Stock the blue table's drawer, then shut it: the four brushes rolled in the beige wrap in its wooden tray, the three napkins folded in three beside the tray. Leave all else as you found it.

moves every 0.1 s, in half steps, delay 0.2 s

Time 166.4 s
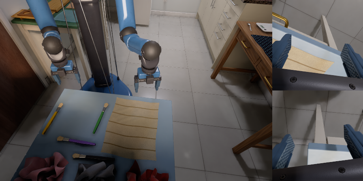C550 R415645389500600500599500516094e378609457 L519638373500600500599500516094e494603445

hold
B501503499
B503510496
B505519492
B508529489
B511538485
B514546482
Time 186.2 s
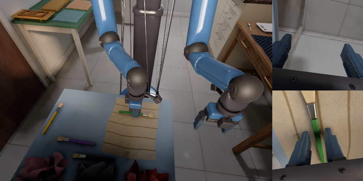C550 R506642342500600500489500401028e472593414 L577626314500600500599500489094e572591390

R500486500
hold
hold
hold
R468500482500500500512
R436500465
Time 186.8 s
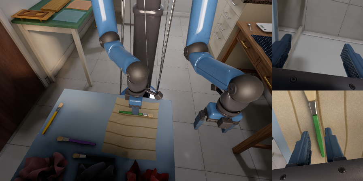C550 R506639342500600500489500401028e472593413 L577626314500600500599500489094e572591390

R425498458
R425498458
R427498458
R427500460
R427498458498502502500
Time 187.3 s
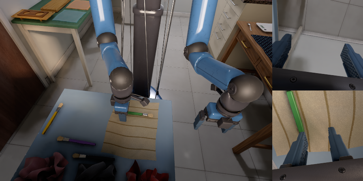C550 R489639332501600500489500401040e469592408 L576626314500600500599500489094e572591390

R427498458
R425498458
R425498458500500500500
R427498458
R427498460
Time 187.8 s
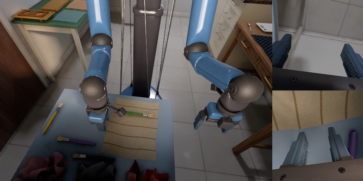C550 R468638320500600500488500401040e464589399 L577626314500600500599500489094e572591390

R431500462
R438502467
R453506473
R467510480
R476514485
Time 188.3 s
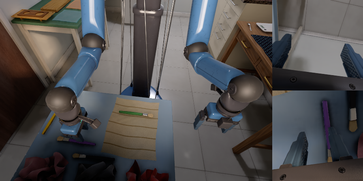C550 R449639309500600500488500401040e457584389 L576626314500600500599500489094e572591390

R483514488
R491508493500502500500
hold
hold
hold
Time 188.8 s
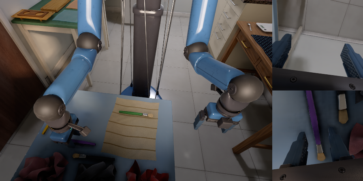C550 R445642307500600500487500401040e456582386 L577626314500600500599500489094e572591390

hold
R500506502
R500514502
R500516502
R500516502498502500500
R500516504
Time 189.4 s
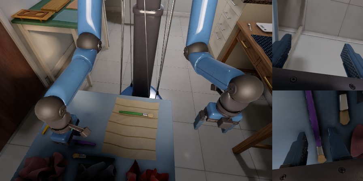C550 R445644307500600500487500401040e456582386 L577626314500600500599500489094e572591390

R500514504
R500508502
hold
hold
hold
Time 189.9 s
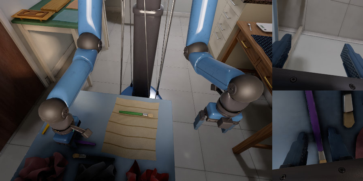C550 R445647308500600499486499401040e456583387 L577626314500600500599500489094e572591390

R500498500500500502496
hold
R500500500500500500496
R500500500
R500498500500500500496
hold
R500500500500500500496
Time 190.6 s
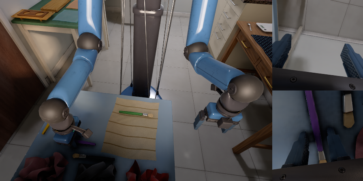C550 R445647308500600500486500401036e456583387 L577626314500600500599500489094e572591390

R500500500500500500496
R500500500500500500496
R500500500500500500496
R500498502500500500496
R500498502500500500496
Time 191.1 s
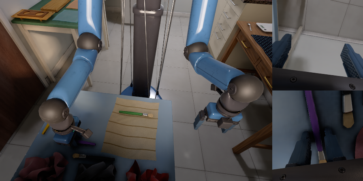C550 R445647307499600500486500401026e456583387 L577626314500600500599500489094e572591390

R500500500500500500496
R500500500500500500496
R500500500500500500496
R500500500500500500496
R500498500500500500496
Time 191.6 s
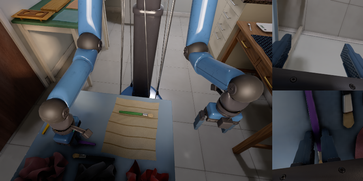C550 R445647308499600500486500401016e456583387 L577626314500600500599500489094e572591390

R500498500500500500496
hold
R500500500500500500497
hold
hold
hold
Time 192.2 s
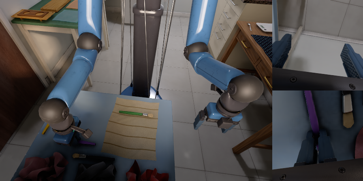C550 R445647307499600500486500401010e456583387 L577626314500600500599500489094e572591390

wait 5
R517472510
R539450522500498498500
R556456530
R569474536
R575490540
R579498539
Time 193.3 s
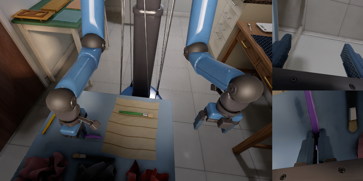C550 R456639313500600499487499401010e460587393 L577626314500600500599500489094e572591390

R581500541
R581498541
R579498541500498500500
R579498541
R579498541
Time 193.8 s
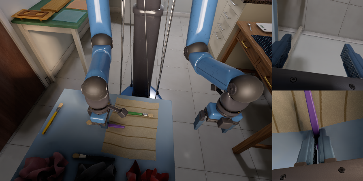C550 R481638326500600499488499401010e467591403 L577626314500600500599500489094e572591390

R579500539
R575502538
R566502533502498498500
R547506525
R530512517
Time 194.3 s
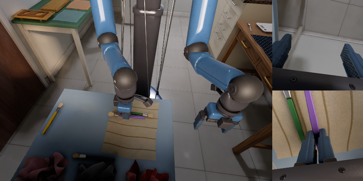C550 R499638335500600500488500401010e472592409 L577626314500600500599500489094e572591390

R517516510
R511516505
R508516503
R509516505
hold
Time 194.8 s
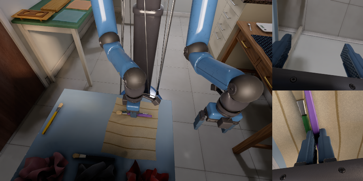C550 R504643338500600500489500401010e473593411 L576626314500600500599500489094e572591390

R502502502
hold
hold
R500498500500500500514
hold
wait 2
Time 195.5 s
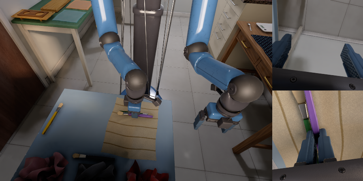C550 R505644338500600500489500401011e473593411 L577626314500600500599500489094e572591390

hold
hold
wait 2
R500498500
R496488500
R494476501
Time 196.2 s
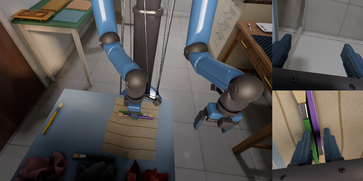C550 R505644338500600500489500401024e473593411 L577626314500600500599500489094e572591390

R492472501
R492472501
R494482501
hold
hold
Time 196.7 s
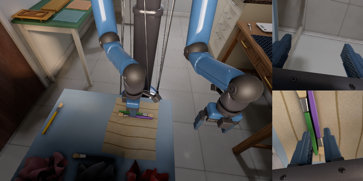C550 R503637338501600500489500401024e472593411 L577626314500600500599500489094e572591390

hold
R470500497500486500516
R437500497500472500500
R426500500500466500500
R426500500498466500500
R425500499498466502500
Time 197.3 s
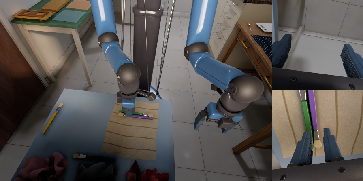C550 R495637338501600500502500400033e469594413 L577626314500600500599500489094e572591390

R427498498500466502500
R427498498500466500500
R427500498500466500500
R427500498500466502500
R427500498500466502500
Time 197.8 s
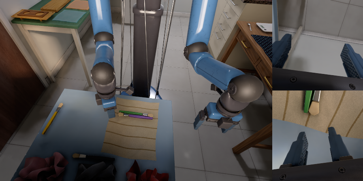C550 R474637337501600500534499406040e464594416 L577626314500600500599500489094e572591390

R427500498500466502500
R427500498500466502500
R427498498500466500500
R427498498500466500500
R427500498500468502500
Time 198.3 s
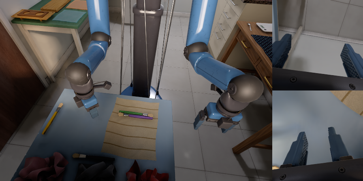C550 R452637337501600500565500424040e460594415 L577626314500600500599500489094e572591390

R425500499498466502500
R427498498498466500500
R427498498500466500500
R427498498500466502500
R427500498500466502500
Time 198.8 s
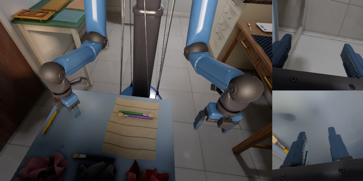C550 R434637336501600499584499446040e455593411 L577626314500600500599500489094e572591390

R431502498500466502500
R439504497500468502500
R455508495500476500500
R471514495500486500500
R483518494500490502500
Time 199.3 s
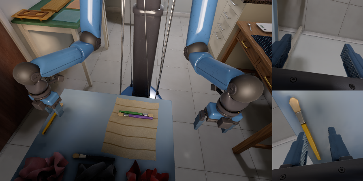C550 R415638336500600500597500474040e449591407 L576626314500600500599500489094e572591390

R489518493500490502500
R496510496
hold
R500500500
hold
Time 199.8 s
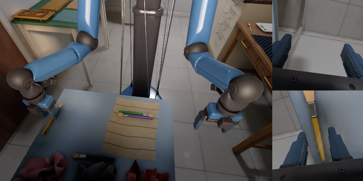C550 R412642334500600500598500482040e448590405 L577626314500600500599500489094e572591390

R500500500
R500506500
R500512502
R500516502500498500500
R500516502
R500516504
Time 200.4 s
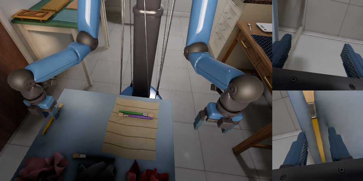C550 R412644334500600500598500483040e448590406 L577626314500600500599500489094e572591390

R500514504
R500508502
hold
R500500500
hold
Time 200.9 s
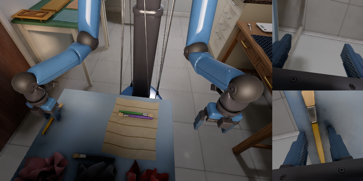C550 R412647335500600500599500483040e448591406 L577626314500600500599500489094e572591390

R500500500500500500496
hold
R500498500500500500496
R500498500500500500496
hold
R500500502500500500496
R500500502500500500496
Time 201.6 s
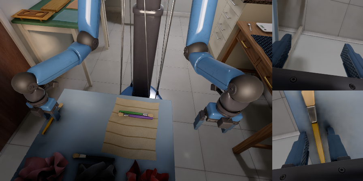C550 R412647335500600500599500483036e448591406 L577626314500600500599500489094e572591390

hold
R500500500500500500496
hold
R500500500500500500496
hold
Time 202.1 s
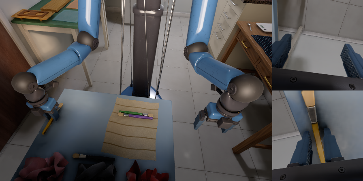C550 R412648335500600500599500483024e448591406 L577626314500600500599500489094e572591390

R500498500500500500496
hold
R500500500500500500496
hold
R500500500500500500497
